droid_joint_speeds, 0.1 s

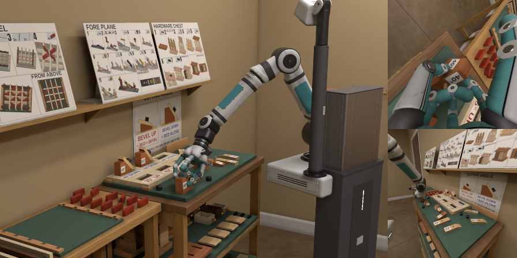R joints -60 21 114 68 30 -15, 259 576 878, -15 65 -75, 95 29 6, 34, tips 0 -21 147, 110 -35 131, 15 22 147, -15 22 147, 20 6 93. Torso joints 541. Base. Camera -1106 1687 1473, 74 -63 -22, -65 -76 0

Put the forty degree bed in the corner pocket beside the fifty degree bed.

[0.00, 0.00, 0.00, 0.00, 0.00, 0.00, 0.88, 0.000, 0.000, 0.000, 0.000, 0.000, 0.000, 0.000, 0.000, 0.000, 0.000, 0.000, 0.000, 0.000, 0.000, 0.000, 0.000, 0.000, 0.000, 0.00]
